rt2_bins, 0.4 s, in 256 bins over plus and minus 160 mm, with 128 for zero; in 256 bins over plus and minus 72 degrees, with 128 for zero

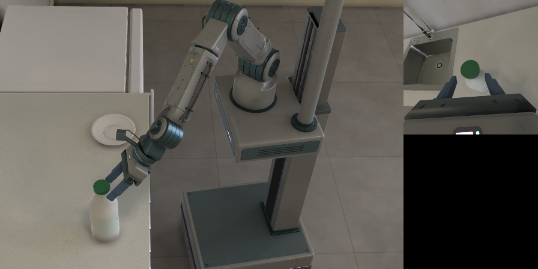R 587 427 210, 68 12 -72, -5 -98 -20, 66. Camera 640 1512 1545, -18 -67 -72, -98 20 6

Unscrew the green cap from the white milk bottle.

0 145 127 136 110 149 128 111
